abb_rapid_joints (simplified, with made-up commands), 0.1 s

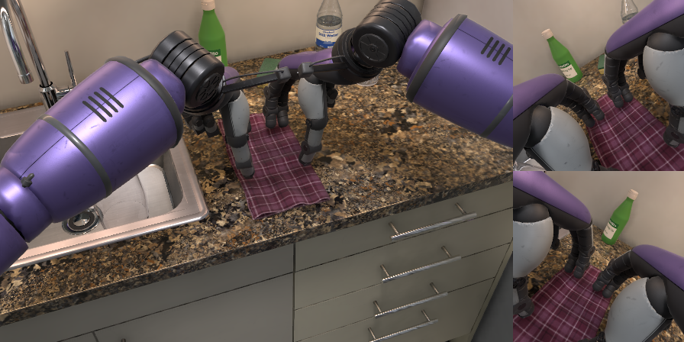R joints 53 12 -48 77 32 -68 37, 926 -19 47, -2 20 -98, 98 19 2, 106, tips 26 16 218, 41 148 219, 11 148 219, -17 71 115, -37 68 105. L joints 61 23 -64 84 37 -65 56, 919 87 48, 1 -20 -98, -100 6 -3, 105, tips 26 -16 217, 41 -148 219, 11 -148 220, -17 -70 116, -37 -68 104. Torso joints 587. Camera 113 202 713, 73 -13 -67, -21 -98 -4
T_ROB_R: MoveAbsJ [53.3,11.6,-48.3,76.8,32.0,-68.4,37.1], v10, fine, tool0;
T_ROB_R: g_MoveTo 105.9;
T_ROB_R: Set_thumb [25.8,15.9,217.6];
T_ROB_R: Set_index [41.2,148.1,219.3];
T_ROB_R: Set_middle [10.7,147.9,219.3];
T_ROB_R: Set_ring [-17.3,70.5,115.3];
T_ROB_R: Set_little [-37.4,68.0,104.5];
T_ROB_L: MoveAbsJ [60.7,23.4,-64.3,83.7,37.1,-65.0,56.0], v10, fine, tool0;
T_ROB_L: g_MoveTo 105.2;
T_ROB_L: Set_thumb [26.0,-16.2,217.4];
T_ROB_L: Set_index [41.3,-147.7,219.4];
T_ROB_L: Set_middle [11.1,-147.5,219.6];
T_ROB_L: Set_ring [-17.2,-70.4,115.8];
T_ROB_L: Set_little [-37.3,-68.5,103.9];
Set_torso [587.3];

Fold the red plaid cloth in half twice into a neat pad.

T_ROB_R: MoveAbsJ [53.2,11.9,-49.0,76.5,32.2,-67.6,37.4], v40, fine, tool0;
T_ROB_R: g_MoveTo 106.5;
T_ROB_R: Set_thumb [25.9,15.5,217.6];
T_ROB_R: Set_index [41.2,148.3,219.3];
T_ROB_R: Set_middle [10.7,148.1,219.3];
T_ROB_R: Set_ring [-17.4,71.1,114.8];
T_ROB_R: Set_little [-37.0,68.0,104.5];
T_ROB_L: MoveAbsJ [60.3,23.2,-64.5,83.2,36.7,-64.4,55.9], v40, fine, tool0;
T_ROB_L: g_MoveTo 105.8;
T_ROB_L: Set_thumb [26.1,-15.8,217.4];
T_ROB_L: Set_index [41.2,-147.9,219.4];
T_ROB_L: Set_middle [11.0,-147.8,219.6];
T_ROB_L: Set_ring [-17.2,-70.4,115.4];
T_ROB_L: Set_little [-37.0,-68.9,103.5];
